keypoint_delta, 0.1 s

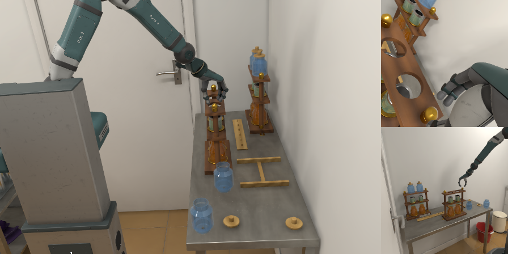R 48 511 1293, 0 100 0, 90 0 44, 35, tips 15 22 124, 23 72 125, 7 71 125. Base. Camera 847, -4 43 90, 100 9 0

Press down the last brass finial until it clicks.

R500500500496500497504499501t500500500i500501499m500501500
